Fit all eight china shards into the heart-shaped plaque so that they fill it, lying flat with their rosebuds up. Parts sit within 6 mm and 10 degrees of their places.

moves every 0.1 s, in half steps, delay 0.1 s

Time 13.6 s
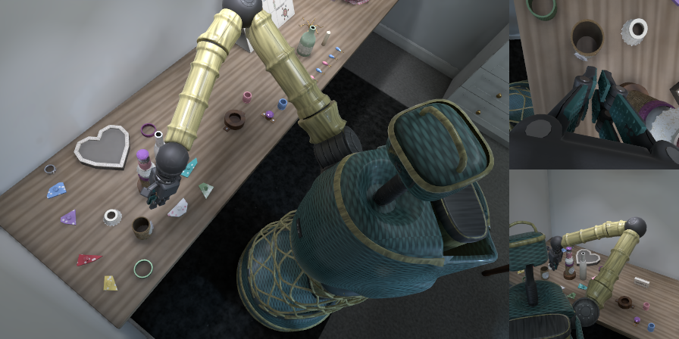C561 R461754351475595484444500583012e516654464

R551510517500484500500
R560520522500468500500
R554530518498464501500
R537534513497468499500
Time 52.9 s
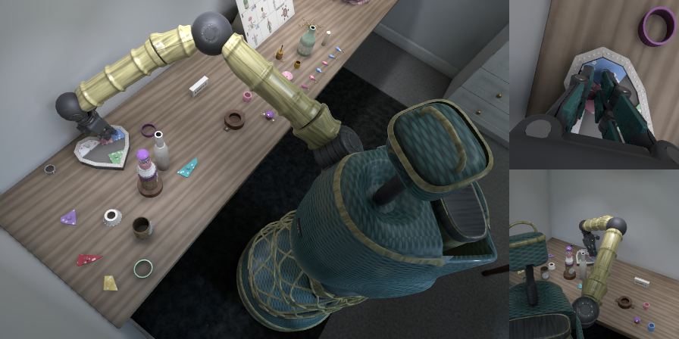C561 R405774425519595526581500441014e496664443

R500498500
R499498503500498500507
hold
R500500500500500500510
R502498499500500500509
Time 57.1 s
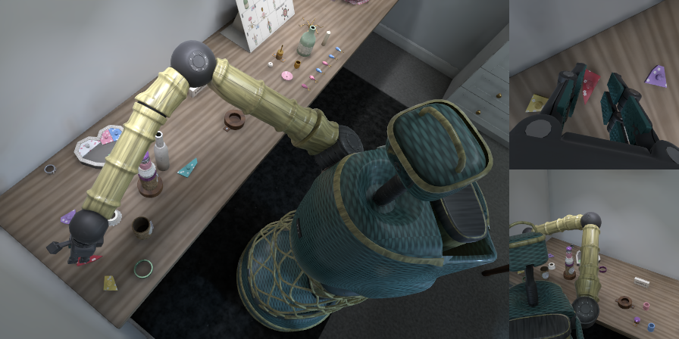C561 R409763311464593493481500598034e486660409

R497524499
R493548499
R490558498
R490550498
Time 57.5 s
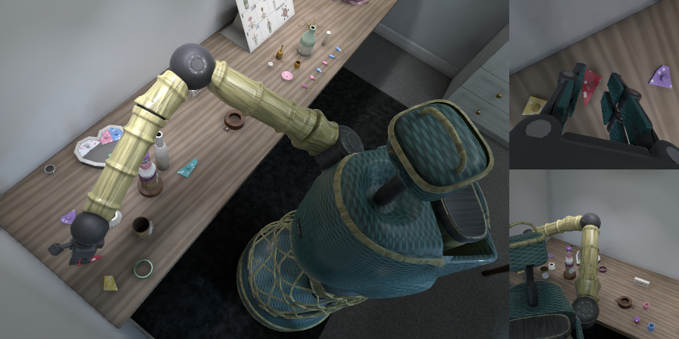C561 R408768311464593493481500598034e484663408

R497538499
R497524499500498500493
R497512499
R500508500500500500500
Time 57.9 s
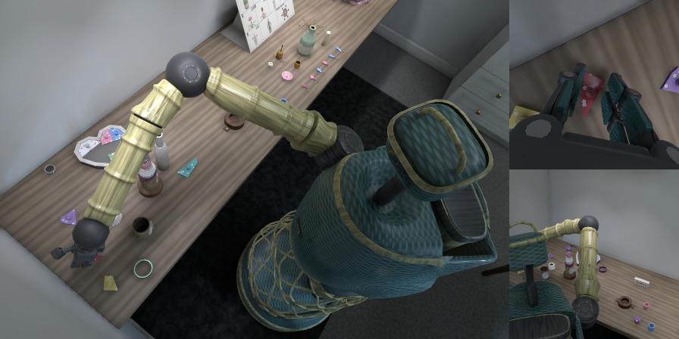C561 R406777310464593493481500598034e482668406

hold
hold
hold
R500498500500500500481
hold
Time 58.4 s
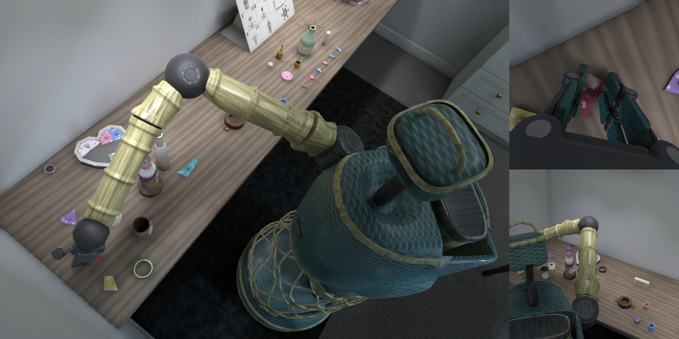C561 R406778310464593493481500598027e482669406

hold
hold
hold
hold
R500480500
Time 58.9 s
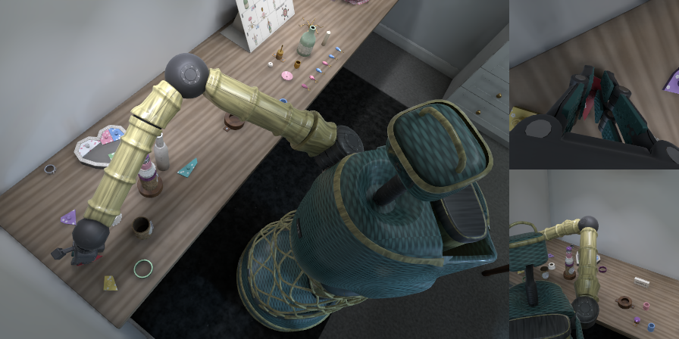C561 R406778310464593493481500598013e482669406

R499456503
R499436521500504500500
R497432544500510500500
R490442571500516500500
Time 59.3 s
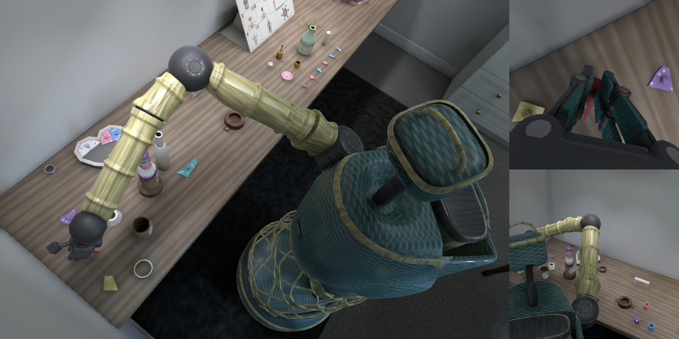C561 R406768314464593494483500598013e484665408

R488458593502520499500e527468556
R487476605502522499500e526476558
R487484606500522500500e527484560
R487492609500522500500
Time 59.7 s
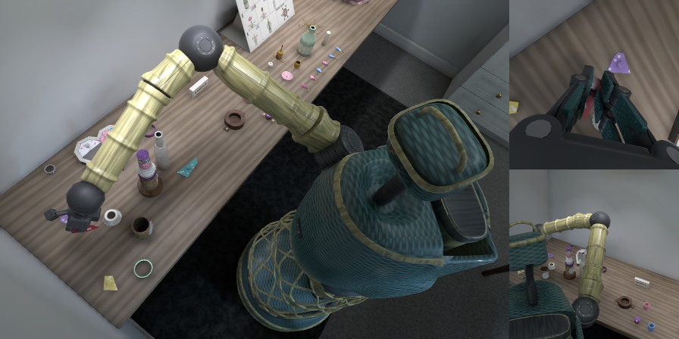C561 R403760334464593499498500600013e490658421

R486494607502522499500
R486498607502522499500
R486500607500524500500
R488500608500524500500
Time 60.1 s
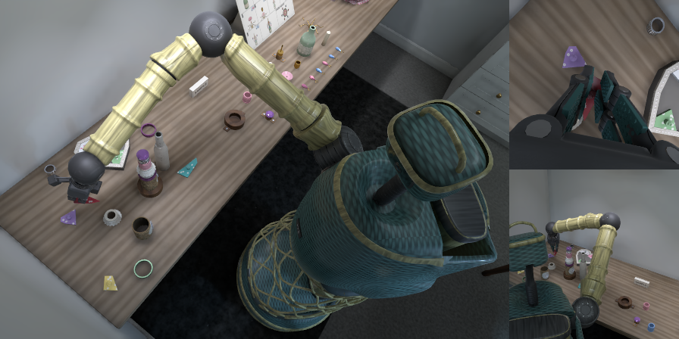C561 R400759358464593505514500599013e495657434

R488502608502522499500
R487506606502522499500
R487510605502522499500
R487512602501520502500
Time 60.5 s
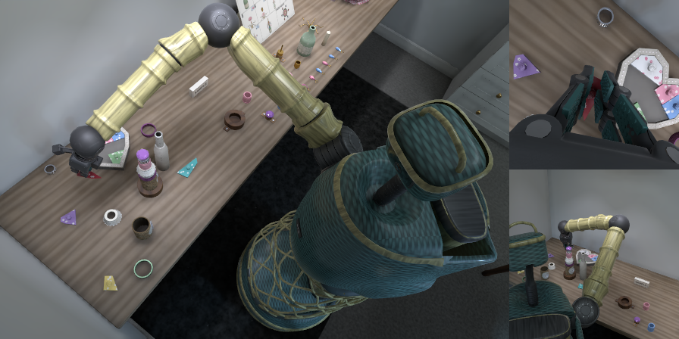C561 R397760382466593511531500595013e500658445

R489514592501518502500
R491520573502512499500
R492526551502506499500
R495526527
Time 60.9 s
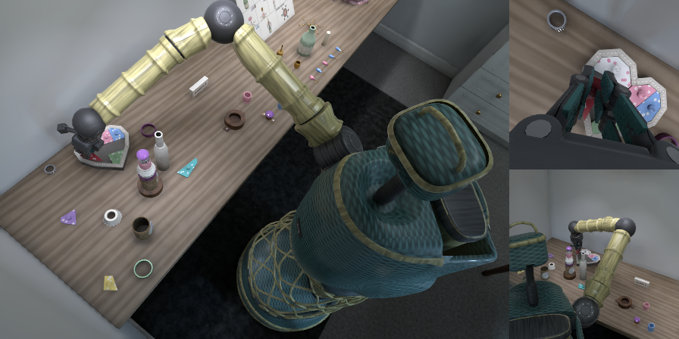C561 R394764400467593515541500591013e504661453

R502520508501502502500
R502508499
R501500497500500500500
hold
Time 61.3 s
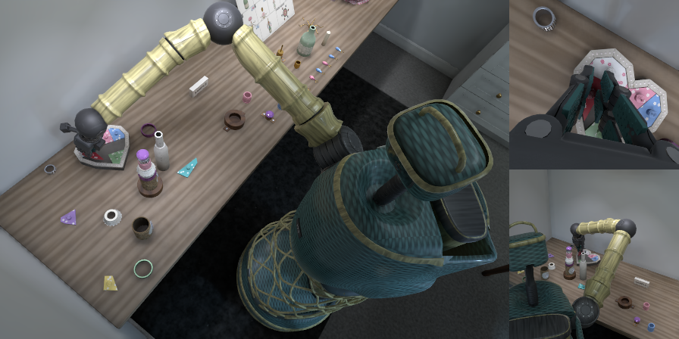C561 R394768403467593516543500590013e503663455

hold
R501500497
R501504497
R501508497
R500510500
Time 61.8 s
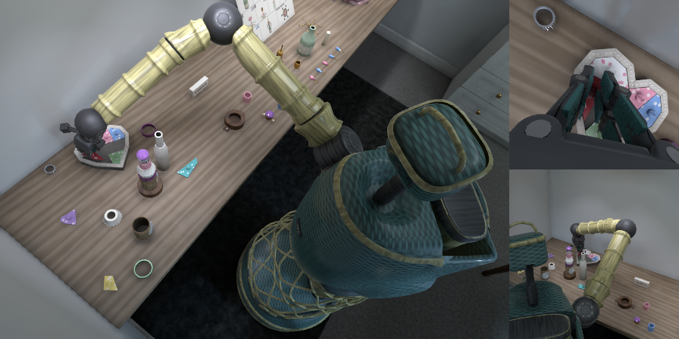C561 R394768402467593515542500591013e503664455

R500510500
R500510500
R501510497
R501510497
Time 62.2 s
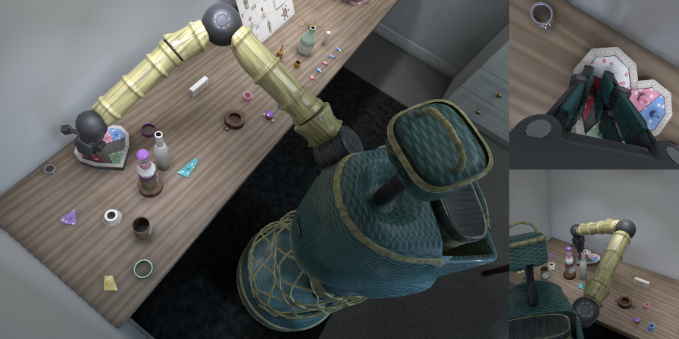C561 R394771402467593515542500591013e502665454

R500510500
R500510500
R502508499
R500498500
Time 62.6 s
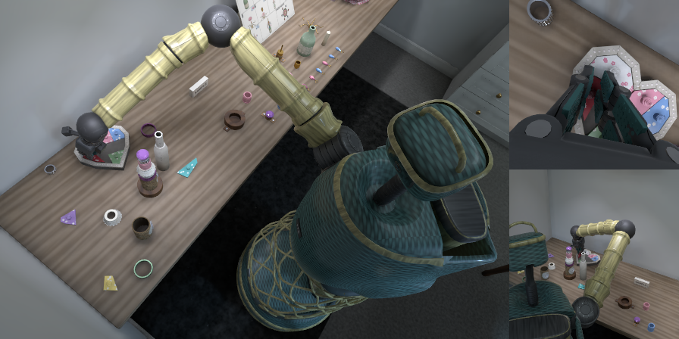C561 R394773402467593515542500591014e502666454

R502498499
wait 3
R499500498
hold
hold
